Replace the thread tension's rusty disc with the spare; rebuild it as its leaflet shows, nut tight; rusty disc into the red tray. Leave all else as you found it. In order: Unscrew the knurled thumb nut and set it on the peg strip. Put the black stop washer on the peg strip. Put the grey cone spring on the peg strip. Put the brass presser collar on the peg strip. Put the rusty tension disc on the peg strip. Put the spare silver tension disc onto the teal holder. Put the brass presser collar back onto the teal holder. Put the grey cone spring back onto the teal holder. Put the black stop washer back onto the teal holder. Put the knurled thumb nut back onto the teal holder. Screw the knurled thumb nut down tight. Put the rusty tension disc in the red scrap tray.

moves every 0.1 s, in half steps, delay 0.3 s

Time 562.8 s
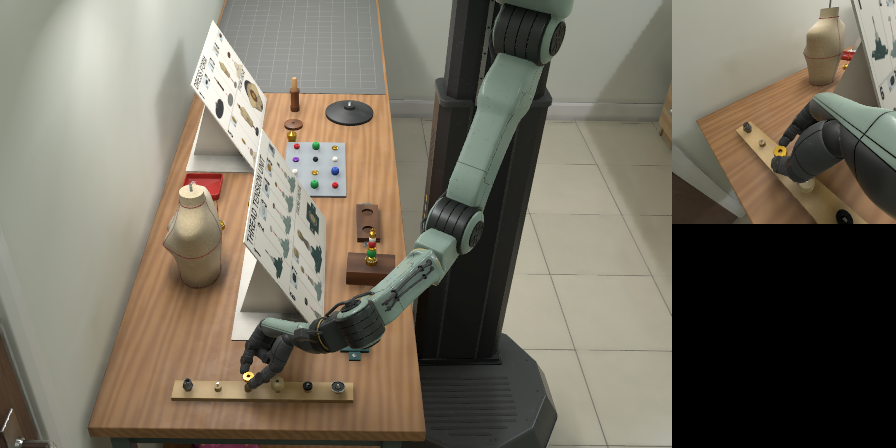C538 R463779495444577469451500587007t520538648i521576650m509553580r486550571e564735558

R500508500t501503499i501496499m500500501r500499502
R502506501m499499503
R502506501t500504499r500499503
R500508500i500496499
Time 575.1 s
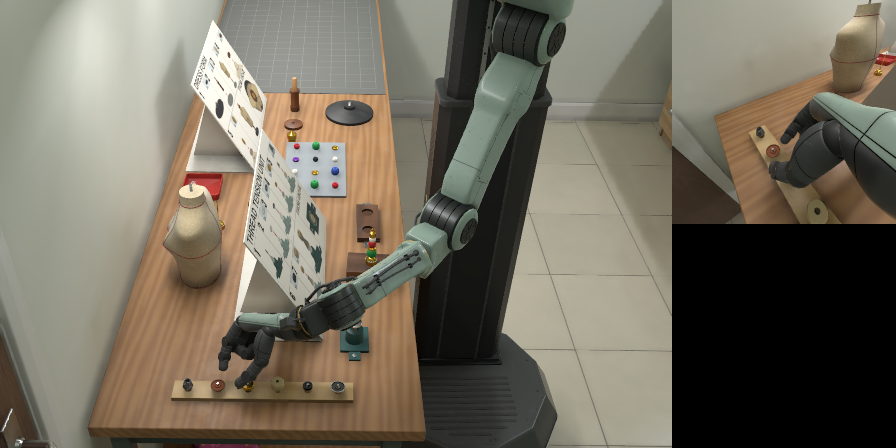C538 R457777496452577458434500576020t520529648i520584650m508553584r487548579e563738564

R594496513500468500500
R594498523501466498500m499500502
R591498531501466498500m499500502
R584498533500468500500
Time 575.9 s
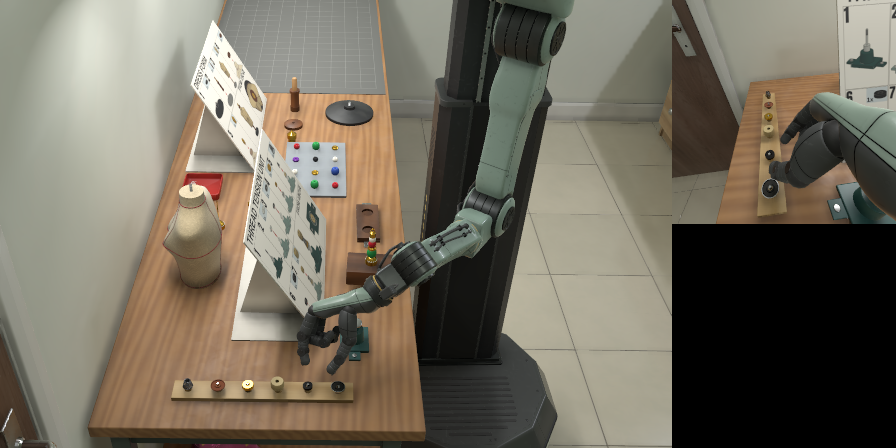C538 R499775502476578443407499537020t520529648i520584650m508553589r487548579e591752595

R503502502500498500500
R500502500
hold
R500500497
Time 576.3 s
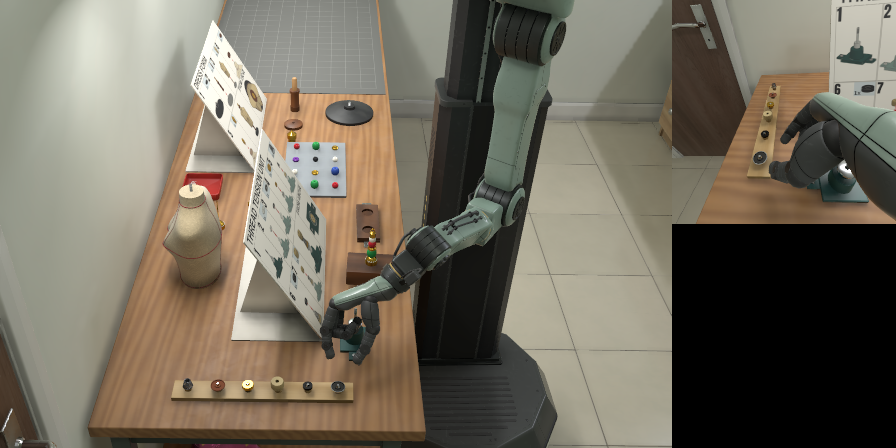C538 R508775506484579440403500526019t520529648i520584650m508553589r487548579e597752604

R496504482
R492510467
R489516457
R489520457
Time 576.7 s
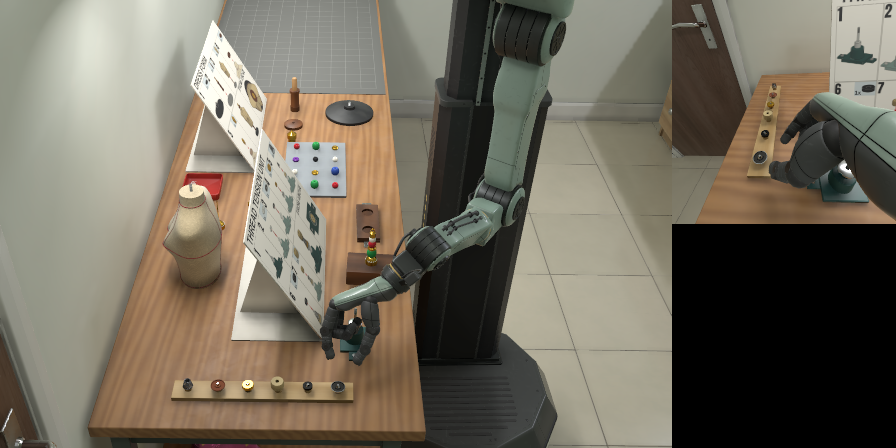C538 R508775506484579441403500526019t520529648i520584650m508553589r487548579e597752604

R492524470
R496528485
R499524494
R500518500
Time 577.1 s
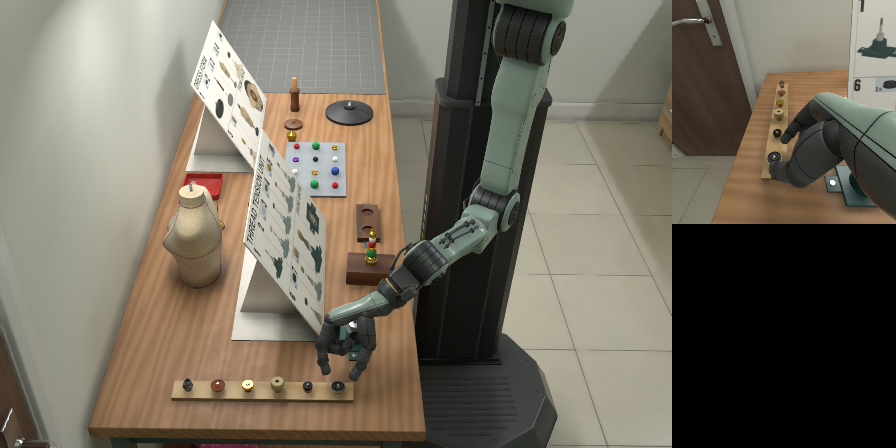C538 R506779498484579441403500526019t520529648i520584650m508553589r487548579e593752597

hold
hold
hold
Ri500498500
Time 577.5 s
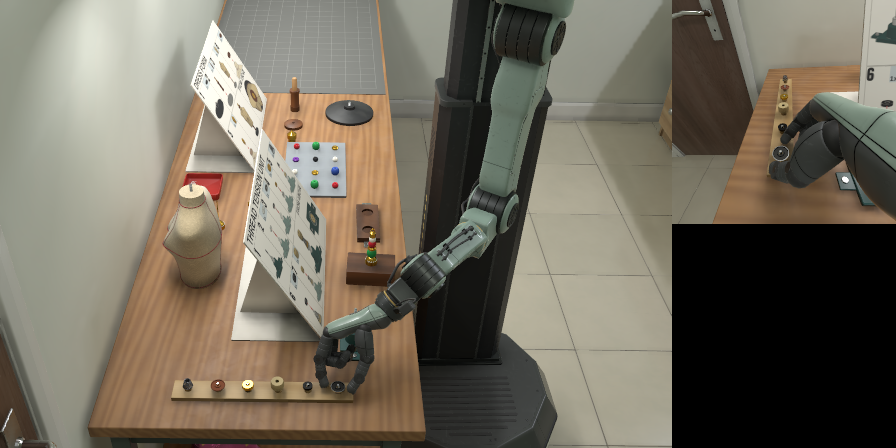C538 R506784495484579441403500526019t520529648i520584650m508553589r487548579e592752596

Rt499504500i500495500
Ri500495500
Ri500494500
Rt500503500i501494500
Rt500503500i501494500
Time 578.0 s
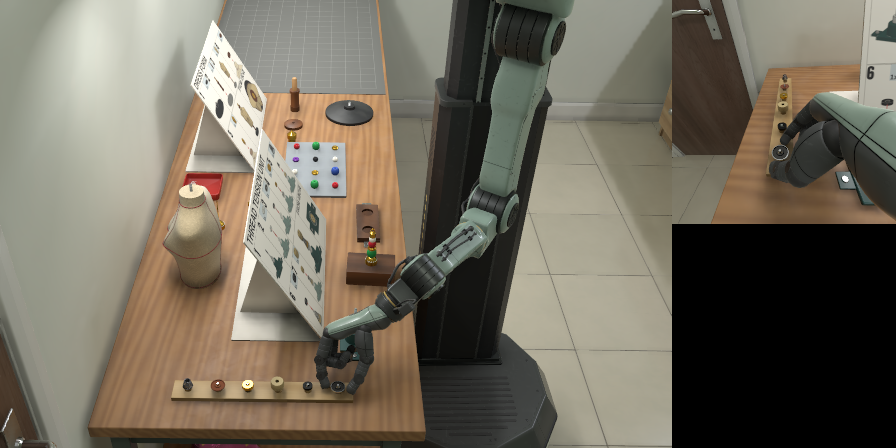C538 R506784496484579441403500526016t520531648i520581650m508553589r487548579e592752596

Rt500501500i500498499
Rt500505499i500494498m500500498r500500498
Rm500500496r500500496
Rt500503499i500497499
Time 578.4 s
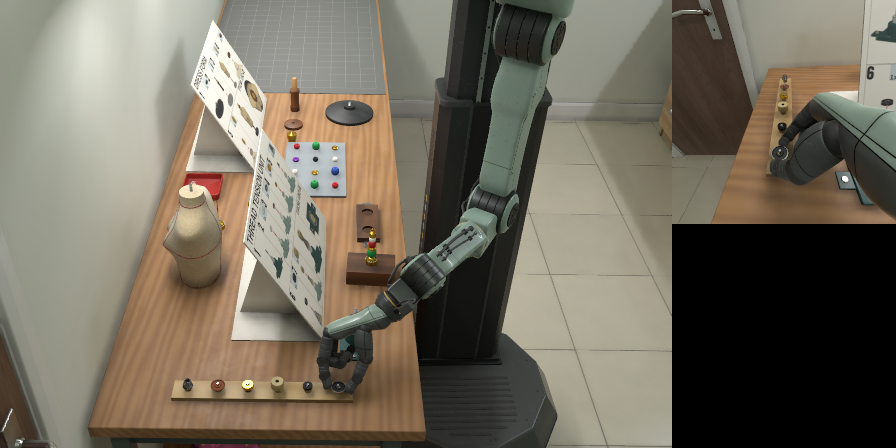C538 R506784496484579441403500526012t520533649i521576651m508553590r487548579e592752596

Rm500500496r500500497
Rm500500496r500501497
hold
R500488500
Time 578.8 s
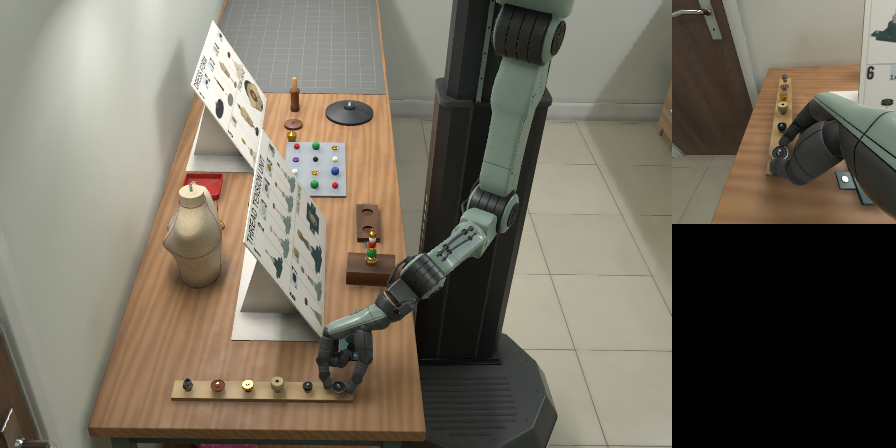C538 R506784496484579441403500526012t520533648i521576650m508553586r487549576e592752596

R500476500
R502472501
R502470504
R506464516500510500500
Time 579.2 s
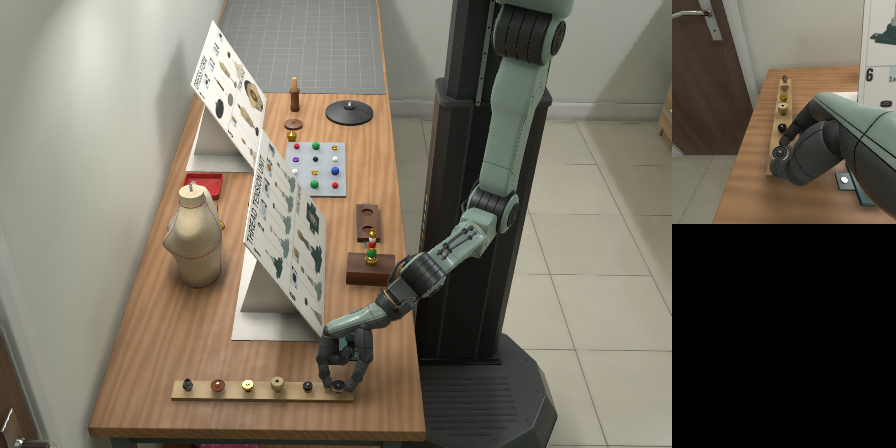C538 R506782496484579441403500526012t520533648i521576650m508553582r487549573e592752596

R509456529500522500500
R513452537500530500500
R515448540500534500500
R517446544501536498500t501505499i501495499m500500499r500500499
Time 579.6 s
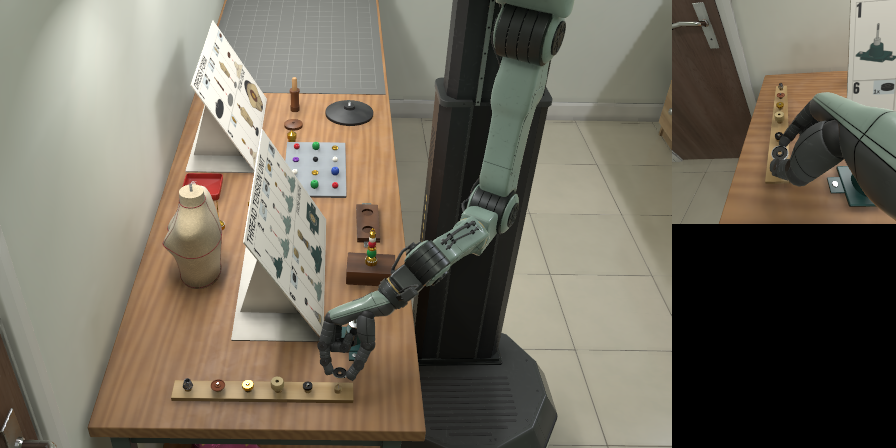C538 R506775498481579441405500531012t520533648i521576650m508553582r487549573e592752596

R516450546501536498500m500500498r500501498
R515462550500534500500t501506499i501494499m500500497r500501497
R518474554500534500500t500507498m500500496
R520486558503536500500r500501497
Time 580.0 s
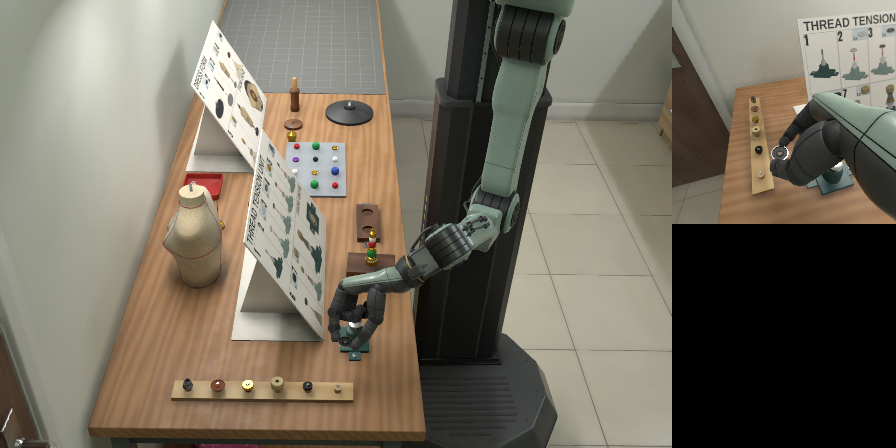C538 R509763508466579448416500555012t520533648i521576650m508553582r487550572e593752596

R520500561503536500500t500508498i501492498m500501497
R518510557501534498500t501507499
R514516549501530498500
R508524530500518500500
